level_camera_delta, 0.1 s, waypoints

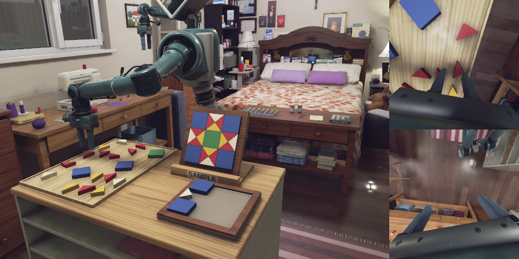R -285 81 1845, 0 100 0, -13 0 -99, 110. L -424 403 1090, 1 100 0, -86 1 51, 37. Base. Camera 461, -1 31 95, 100 3 0

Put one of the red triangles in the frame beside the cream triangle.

R500500500 L488514511500500500500 B500500500
